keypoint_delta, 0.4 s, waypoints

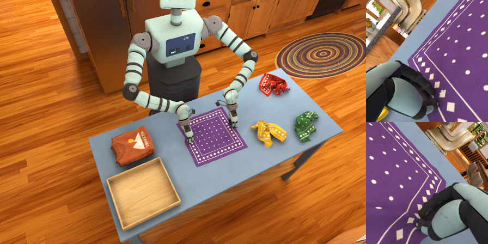R 72 1247 731, 2 100 -4, 37 -4 -93, 5, tips 13 33 102, 18 50 104, 3 52 104. L 334 1247 838, 1 100 -3, -37 3 93, 6, tips 13 -31 103, 18 -49 104, 3 -52 104. Base. Camera 2098, 2 82 57, 100 -3 0

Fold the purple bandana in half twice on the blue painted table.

R500503499501499497497500507t501510497i499493498m500496499 L501504499501499494497500505t501488497i500507498m500506499 B500500500
